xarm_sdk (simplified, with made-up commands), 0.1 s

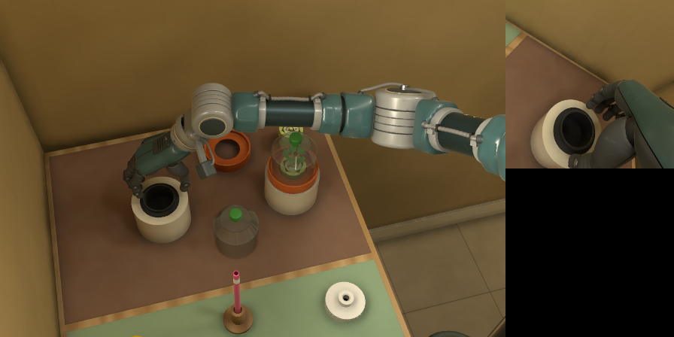R 196 -773 979, 2 0 -100, 62 -79 2, 69, tips 15 5 124, 21 88 126, 4 90 125, -12 84 122, -28 87 109. Base. Camera 664 -287 2013, -48 -29 -83, -52 85 0
arm.set_servo_cartesian([196.1, -773.1, 979.1, 179.1, -1.1, 38.2])
arm.set_gripper_position(607)
arm.move_thumb(15.2, 5.2, 124.3)
arm.move_index(21.4, 87.8, 125.8)
arm.move_middle(3.7, 89.7, 125.4)
arm.move_ring(-12.4, 84.2, 121.9)
arm.move_little(-28.0, 86.9, 109.2)
base.move(0.0, 0.0, 0.0)

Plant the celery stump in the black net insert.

arm.set_servo_cartesian([150.0, -754.7, 983.4, 179.2, -1.2, 38.2])
arm.set_gripper_position(766)
arm.move_thumb(15.3, -4.4, 124.2)
arm.move_index(21.4, 97.1, 125.7)
arm.move_middle(3.7, 97.7, 125.5)
arm.move_ring(-12.4, 98.4, 121.7)
arm.move_little(-27.8, 97.6, 105.4)
base.move(-0.1, -0.1, 0.0)
